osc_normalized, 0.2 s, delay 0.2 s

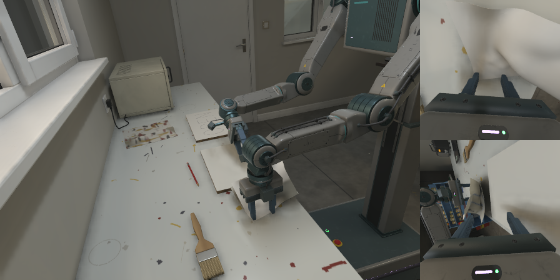R 692 90 78, 0 87 -50, 0 -50 -87, 76. L 728 342 14, -3 -2 -100, -100 -7 3, 50. Camera 949 892 565, -15 -88 -45, -97 22 -11

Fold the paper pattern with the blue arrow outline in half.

[0.002, 0.002, -0.002, 0.000, 0.000, 0.000, -0.38, -0.005, -0.003, 0.074, -0.001, 0.003, 0.014, 0.23]
